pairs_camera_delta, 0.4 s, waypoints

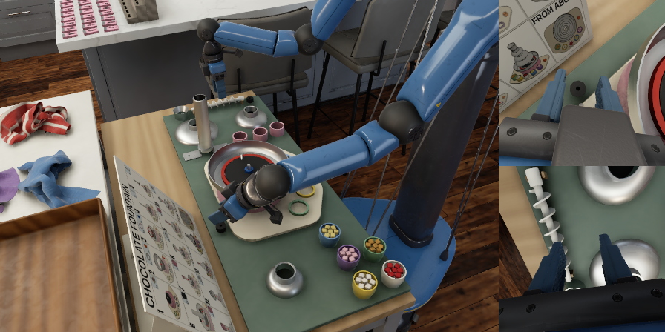R -104 -264 1442, 11 75 65, 33 59 -74, 44. L -74 117 1029, -56 37 74, 49 -58 65, 41. Base. Camera 835, -3 -76 -64

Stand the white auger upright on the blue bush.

R: position x=-11 y=-9 z=+57 rotation rx=+4.4 ry=+4.3 rz=-8.7 | L: position x=+0 y=+0 z=+0 | base forward=+0 left=+0 turn_left=+0.0
